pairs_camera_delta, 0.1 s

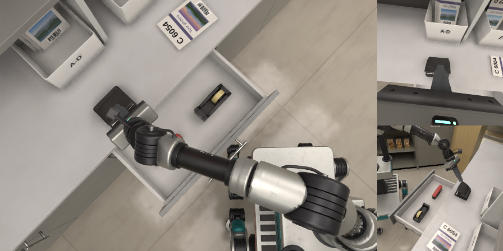R -208 -48 895, -45 -34 83, 72 -69 11, 0. Camera 1917, 0 -12 -99

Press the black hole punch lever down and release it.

position x=-20 y=-6 z=+11 rotation rx=+2.0 ry=-0.3 rz=-2.5
